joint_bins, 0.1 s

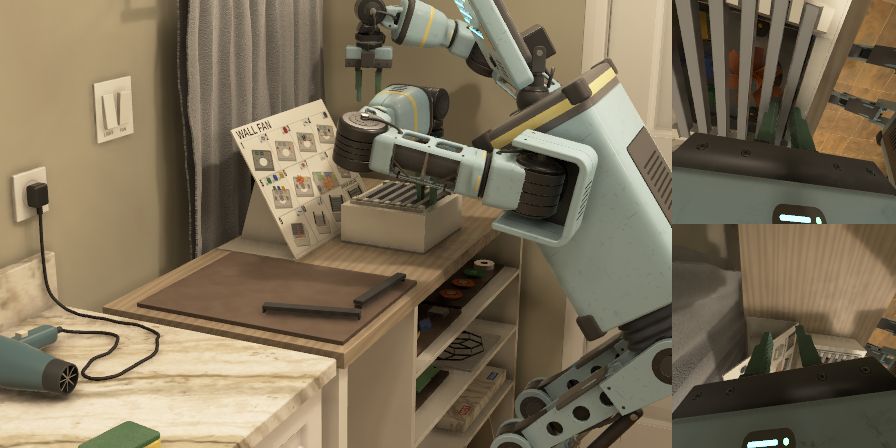R joints 156 29 -102 59 -68 107 -77, 611 -265 266, 1 0 -100, -96 -30 -1, 32. L joints 134 14 -83 114 104 -94 7, 369 -4 100, -1 0 -100, -100 7 1, 18. Torso joints 304. Base. Camera -333 2147 706, 38 -88 -28, -92 -39 0

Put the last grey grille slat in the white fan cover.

128 128 128 128 128 128 128 75 128 128 128 128 128 128 128 60 128 128 128 128
